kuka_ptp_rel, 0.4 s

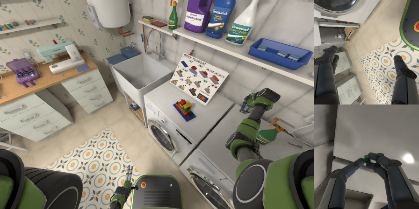R joints 42 39 70 13 -70 161, 593 -652 916, 0 0 -100, -92 39 0, 4, tips 0 -13 144, 12 11 147, -12 5 145. L joints -7 -34 73 -2 -33 8, 202 220 512, 72 0 -69, -69 0 -72, 126, tips 0 75 145, 12 -74 147, -12 -74 147. Torso joints 595. Base. Head 0 52. Camera 108 -2 1595, 62 0 -78, 0 -100 0

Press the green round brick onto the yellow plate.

R: PTP_REL {A1 -1.92, A2 -2.54, A3 6.09, A4 -1.34, A5 -3.16, A6 2.42}
R: GRIP(0.0)
R: SET_thumb({thumb_x 0.0, thumb_y 1.3, thumb_z -0.8})
R: SET_index({index_x 0.0, index_y -1.0, index_z -0.5})
L: PTP_REL {A1 0.79, A2 0.00, A3 -0.02, A4 0.17, A5 0.04, A6 -0.93}
